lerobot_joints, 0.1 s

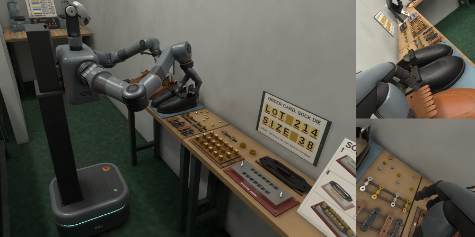R joints 35 82 -15 120 76 -104 46, 497 -363 953, -37 -11 -92, 92 -20 -34, 71, tips 17 -13 122, 29 105 123, 6 44 75, -13 41 67. L joints 47 45 -29 112 82 -82 -18, 546 61 894, 3 -1 -100, -22 98 -1, 33, tips 17 -13 124, 26 -79 125, 6 -45 63, -14 -43 56. Torso joints 510. Base. Camera -140 -1425 1485, 42 77 -48, 88 -47 3
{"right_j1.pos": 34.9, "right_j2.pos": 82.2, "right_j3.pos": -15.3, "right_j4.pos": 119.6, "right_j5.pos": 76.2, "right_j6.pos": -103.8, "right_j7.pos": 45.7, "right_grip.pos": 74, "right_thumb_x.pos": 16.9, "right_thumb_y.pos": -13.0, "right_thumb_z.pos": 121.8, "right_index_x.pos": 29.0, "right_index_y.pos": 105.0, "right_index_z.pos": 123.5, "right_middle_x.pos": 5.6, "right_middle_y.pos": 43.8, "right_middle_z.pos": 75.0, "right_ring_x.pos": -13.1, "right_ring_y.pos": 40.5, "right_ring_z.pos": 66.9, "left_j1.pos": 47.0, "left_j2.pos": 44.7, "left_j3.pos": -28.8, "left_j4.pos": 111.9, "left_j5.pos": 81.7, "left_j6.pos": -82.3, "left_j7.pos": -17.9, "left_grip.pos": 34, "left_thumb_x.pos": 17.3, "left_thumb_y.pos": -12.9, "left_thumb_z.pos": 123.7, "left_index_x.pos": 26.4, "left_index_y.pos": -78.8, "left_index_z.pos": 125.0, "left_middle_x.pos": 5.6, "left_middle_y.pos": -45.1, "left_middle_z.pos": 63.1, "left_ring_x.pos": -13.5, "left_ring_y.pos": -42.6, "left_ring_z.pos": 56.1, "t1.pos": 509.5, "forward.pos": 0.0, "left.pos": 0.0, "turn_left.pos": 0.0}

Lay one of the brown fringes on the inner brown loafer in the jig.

{"right_j1.pos": 34.8, "right_j2.pos": 82.3, "right_j3.pos": -15.3, "right_j4.pos": 119.6, "right_j5.pos": 76.2, "right_j6.pos": -103.7, "right_j7.pos": 45.7, "right_grip.pos": 74, "right_thumb_x.pos": 16.8, "right_thumb_y.pos": -12.7, "right_thumb_z.pos": 121.9, "right_index_x.pos": 29.1, "right_index_y.pos": 105.9, "right_index_z.pos": 123.5, "right_middle_x.pos": 5.6, "right_middle_y.pos": 43.5, "right_middle_z.pos": 75.5, "right_ring_x.pos": -13.0, "right_ring_y.pos": 40.2, "right_ring_z.pos": 67.0, "left_j1.pos": 46.5, "left_j2.pos": 44.6, "left_j3.pos": -29.0, "left_j4.pos": 112.2, "left_j5.pos": 81.5, "left_j6.pos": -82.0, "left_j7.pos": -18.0, "left_grip.pos": 18, "left_thumb_x.pos": 20.0, "left_thumb_y.pos": -34.1, "left_thumb_z.pos": 120.6, "left_index_x.pos": 24.5, "left_index_y.pos": -58.1, "left_index_z.pos": 121.0, "left_middle_x.pos": 5.6, "left_middle_y.pos": -45.1, "left_middle_z.pos": 63.1, "left_ring_x.pos": -13.4, "left_ring_y.pos": -42.1, "left_ring_z.pos": 56.3, "t1.pos": 509.5, "forward.pos": 0.0, "left.pos": 0.0, "turn_left.pos": 0.0}
